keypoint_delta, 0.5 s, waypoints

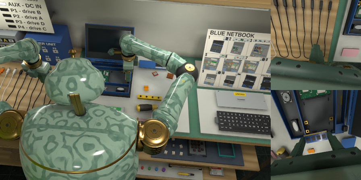R -7 928 795, 0 100 0, 1 0 100, 66. L -400 874 700, 1 100 6, 97 0 -25, 0. Base. Camera 1842, 3 80 60, 100 -3 0

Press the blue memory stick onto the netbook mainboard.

R416500502546500527451499475 L500500500 B500500500
